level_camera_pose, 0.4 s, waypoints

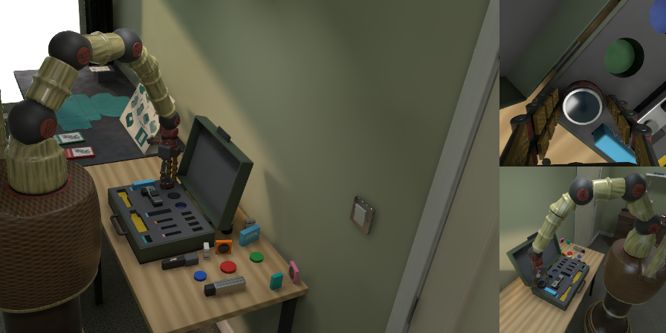R -227 1114 1842, 0 100 1, -29 0 -96, 67. Base. Camera 1209, 5 48 87, 99 -10 0
R443779711500600501471500404067 B500500500

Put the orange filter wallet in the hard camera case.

R443776710500600501471501404067
